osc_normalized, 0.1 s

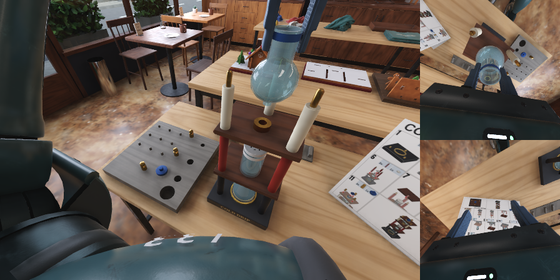R 338 -349 1104, -1 1 -100, 21 98 1, 88. L 405 66 1200, 1 1 -100, -33 95 1, 40. Base. Head 27 45. Camera 102 37 1274, 63 32 -70, 45 -89 0

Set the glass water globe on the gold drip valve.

[0.000, 0.000, 0.000, 0.000, 0.000, 0.000, -0.61, 0.001, 0.000, -0.038, 0.000, 0.000, 0.000, 0.36, 0.000, 0.000, 0.000, 0.000, 0.000]
